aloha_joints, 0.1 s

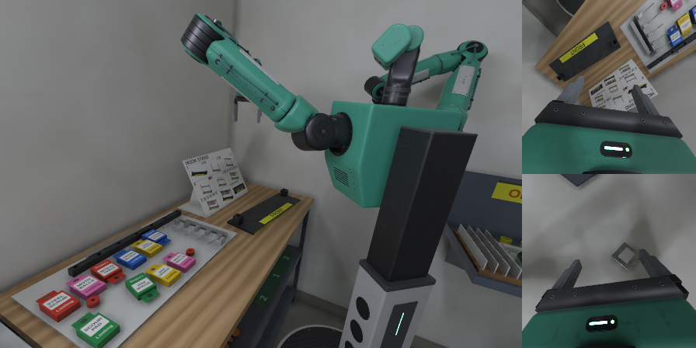R joints 155 34 -121 138 -69 114 -94, 362 -286 551, 25 -78 -58, 25 63 -74, 110. L joints -14 125 27 114 124 -84 36, 460 374 494, 0 0 -100, -1 100 0, 91. Torso joints 796. Base. Camera -608 605 608, 91 -27 -31, -25 -96 9
[-0.249, 2.177, 0.467, 1.995, 2.170, -1.469, 0.622, 0.83, 2.708, 0.586, -2.105, 2.409, -1.205, 1.990, -1.634, 1.00, 0.796, 0.000, 0.000, 0.000]

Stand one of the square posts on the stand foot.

[-0.241, 2.098, 0.389, 2.055, 2.089, -1.436, 0.642, 0.69, 2.708, 0.585, -2.105, 2.408, -1.205, 1.990, -1.633, 1.00, 0.796, 0.000, 0.000, 0.000]
